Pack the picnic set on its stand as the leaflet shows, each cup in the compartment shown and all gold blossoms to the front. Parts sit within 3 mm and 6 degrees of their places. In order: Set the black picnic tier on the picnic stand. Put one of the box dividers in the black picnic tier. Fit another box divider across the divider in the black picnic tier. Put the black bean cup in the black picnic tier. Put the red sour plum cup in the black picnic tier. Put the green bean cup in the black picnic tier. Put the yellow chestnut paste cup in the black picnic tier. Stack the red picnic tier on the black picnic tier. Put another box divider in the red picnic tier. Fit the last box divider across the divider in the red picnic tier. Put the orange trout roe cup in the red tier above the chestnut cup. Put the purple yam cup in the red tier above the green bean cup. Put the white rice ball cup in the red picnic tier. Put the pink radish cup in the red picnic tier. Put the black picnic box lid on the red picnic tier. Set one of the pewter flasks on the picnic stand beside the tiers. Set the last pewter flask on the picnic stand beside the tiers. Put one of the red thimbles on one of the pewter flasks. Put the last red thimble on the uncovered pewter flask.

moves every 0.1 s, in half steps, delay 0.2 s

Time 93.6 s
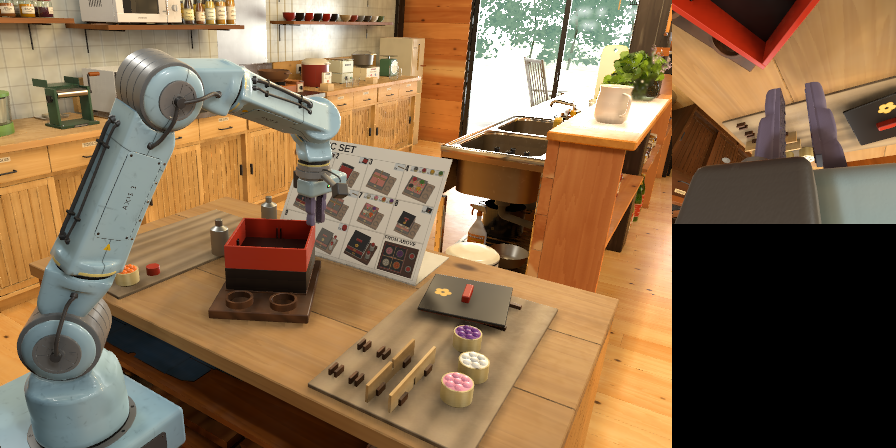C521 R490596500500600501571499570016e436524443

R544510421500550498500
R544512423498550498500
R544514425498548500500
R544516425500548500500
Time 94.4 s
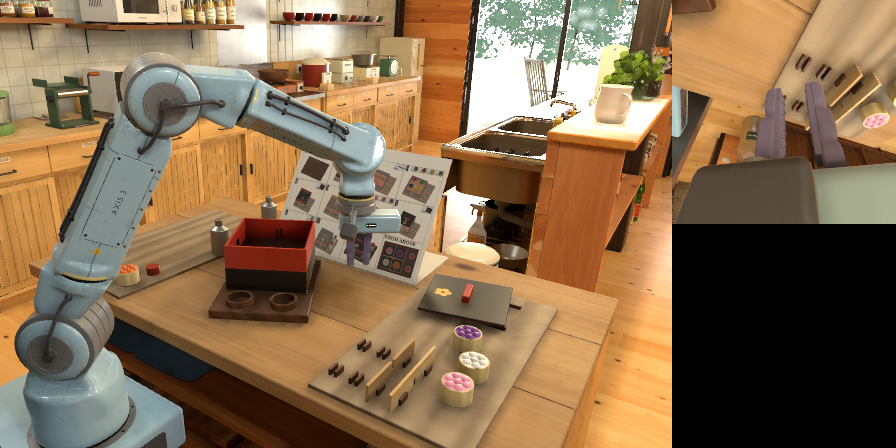C521 R510602466500600501600500502016e439524435

R540536431498548500500
R540544431500550500500
R536550437500544498500e537522479
R532558445498534500500
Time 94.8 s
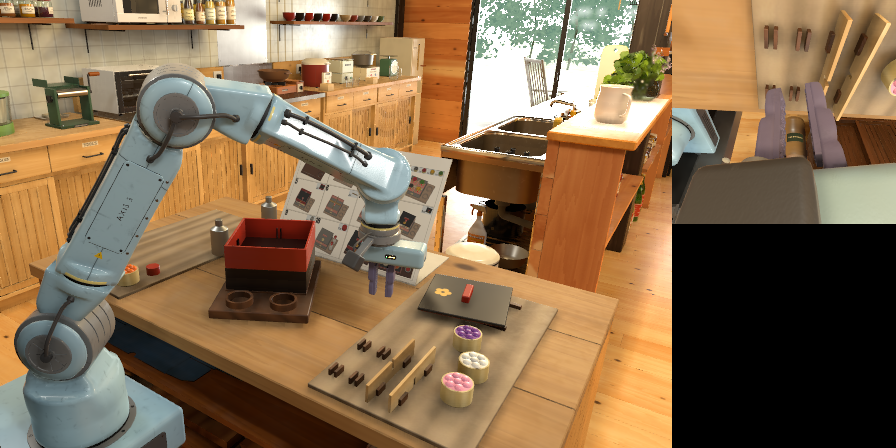C521 R519609450500600500594500465016e445527431

R523556457500524500500
R515544474
R506526488
R502510496498500500500
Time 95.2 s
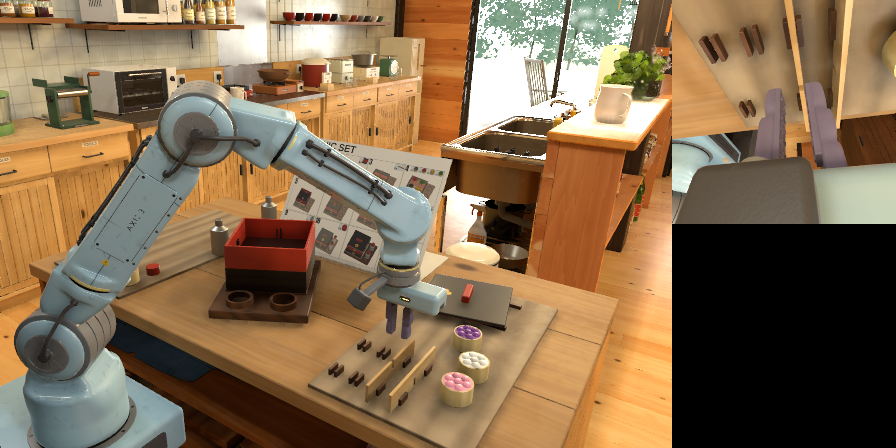C521 R525621439500600500583500444016e453532428

R500502500
hold
hold
hold
